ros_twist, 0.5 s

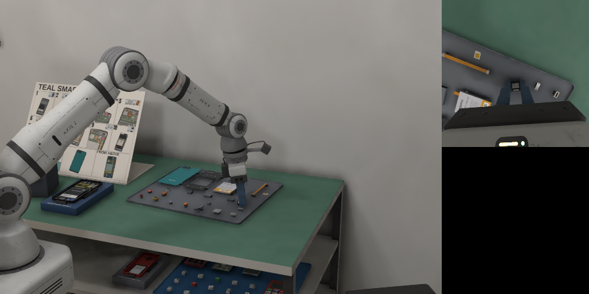R 623 -353 819, 6 -13 -99, -91 -41 0, 19. Base. Camera -952 -996 1539, 87 39 -31, 41 -91 -1

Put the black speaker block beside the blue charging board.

twist: {linear: {x: -0.012, y: 0.028, z: 0.084}, angular: {x: 0.00, y: 0.01, z: 0.07}}
gripper: {position: 0.017}
cmd_vel: {linear: {x: 0.000, y: 0.000}, angular: {z: 0.000}}
